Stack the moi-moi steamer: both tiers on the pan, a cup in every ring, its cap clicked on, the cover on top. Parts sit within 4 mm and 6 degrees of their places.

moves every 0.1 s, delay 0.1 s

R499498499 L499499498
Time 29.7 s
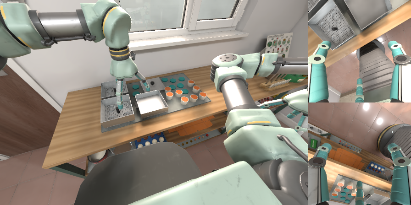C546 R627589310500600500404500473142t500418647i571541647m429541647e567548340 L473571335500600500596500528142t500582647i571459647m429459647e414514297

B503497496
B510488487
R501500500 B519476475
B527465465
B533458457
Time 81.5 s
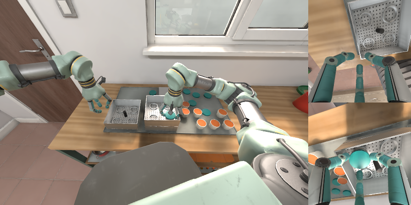C546 R523613338500600500430500572056t500464646i531518647m469518647e589574330 L431603342501600500596500528030t500523647i520488647m480489646e386534287

R500483499t500495500i504502500m496502500
R503468499
R514459498501496500500t500496500
R527464496500493500500
R543479496500490500500
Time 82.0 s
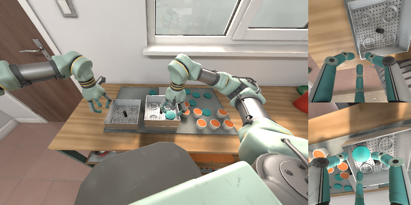C546 R527602338500600500428500569065t500460646i535520646m465520647e593566330 L431604342501600500596500528030t500523647i520488647m480489646e387534287

R554495495500488500500
R562507495500487500500
R564512494500486500500
R565514494500486500500
R565514494500486500500
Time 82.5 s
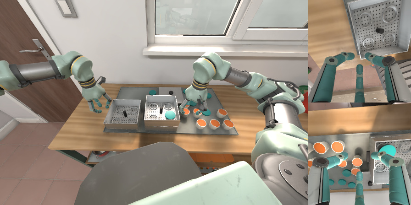C546 R552604336500600500416500554065t500459646i535520646m465520647e616563313 L431603342501600500596500528030t500523647i520488647m480489646e386534287

R565513494500487500500
R565513494500487500500
R565513494500487499500
R565513494500486499500
R564513494500486499500
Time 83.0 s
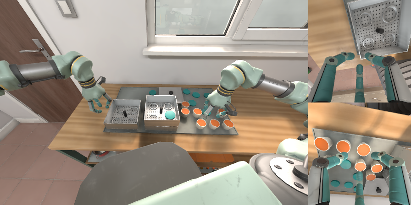C546 R580610334500600500407500536065t500459646i535520646m465520647e633555288 L430603342501600500596500528030t500523647i520488647m480489646e386534288

R564514494500487500500
R564514494501487500500
R561514494501488500500
R548517495501489499500
R532520496500492499500
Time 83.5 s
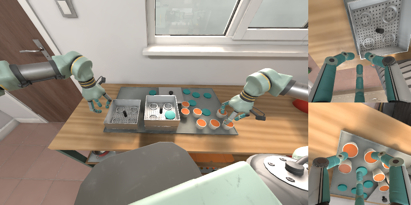C546 R606617332499600500402499518065t500459646i535520646m465520647e639544271 L430603342501600500596500528030t500523647i520488647m480489646e386534288

R516517498
R506509499
R501503499
hold
hold
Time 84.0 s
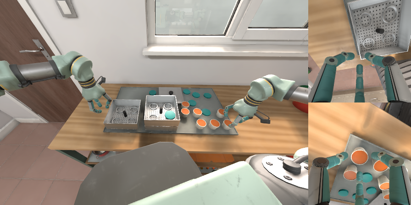C546 R610622332500600500401500514065t500459646i535520646m465520647e639544270 L430604342501600500596500528030t500523647i520488647m480489646e386534288

hold
R499508500
R499517501
R498522501501500500500
R499520500t500504500i497498500m504498500
R499513499t500508500i494496500m506497500
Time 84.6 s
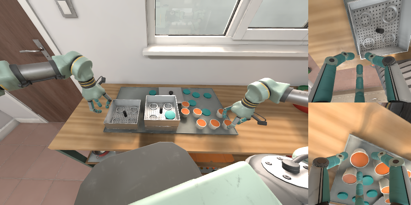C546 R610628332500600500401500514065t500459646i535520646m465520647e638546272 L430604342500600500596500528030t500523647i520488647m480489646e386534288

R499506499t500504499i495497499m506497499
Rt500502500i498499500m502499500
Rt500504500i496498500m504497500
Rt500504501
Rt500504500
